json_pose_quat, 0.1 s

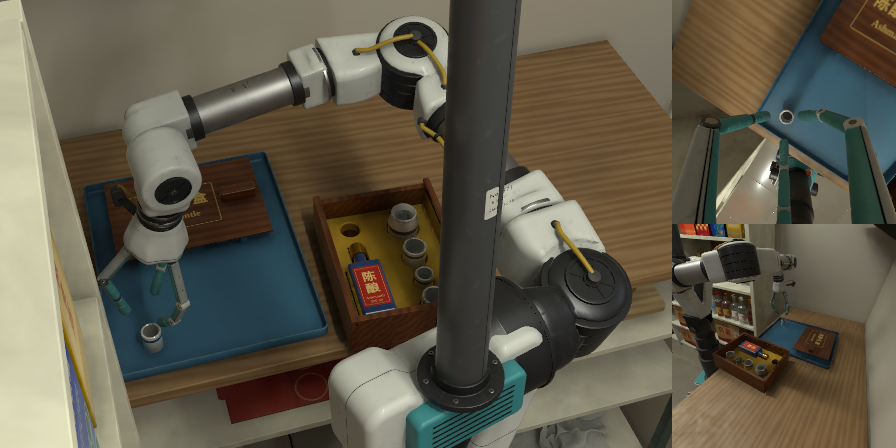R 481 185 104, 14 16 -98, -20 -96 -19, 49, tips 0 -31 200, 27 15 199, -27 15 199. Base. Camera -424 403 1223, 59 -35 -73, -51 -86 0
{"arm": {"position": [0.481, 0.185, 0.104], "rotation": [0.089, -0.988, 0.108, -0.063], "gripper": 0.049, "thumb": [0.000, -0.031, 0.200], "index": [0.027, 0.015, 0.199], "middle": [-0.027, 0.015, 0.199]}, "base": [0.000, 0.000, 0.000]}

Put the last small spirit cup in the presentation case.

{"arm": {"position": [0.483, 0.187, 0.096], "rotation": [0.090, -0.988, 0.106, -0.066], "gripper": 0.048, "middle": [-0.026, 0.015, 0.199]}}
